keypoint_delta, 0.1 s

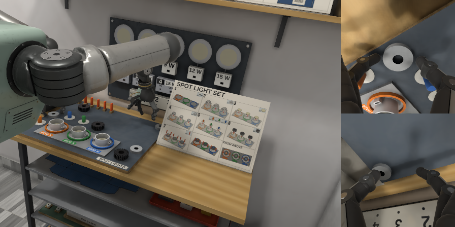R -40 541 1142, 15 98 13, -77 3 64, 57, tips 0 -38 145, 23 102 130, 0 37 147, -23 101 131. L -484 591 1152, 0 100 0, 83 0 56, 57, tips 0 39 145, 23 -96 135, 0 -36 146, -23 -101 131. Base. Camera 626, 5 41 91, 99 -13 0

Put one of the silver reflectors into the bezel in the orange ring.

R514511520496502484515498515t500500500i500501499m500500500r500502499 L500500500503500503496500497t500501500i500496496m500500500r500498498 B500500500
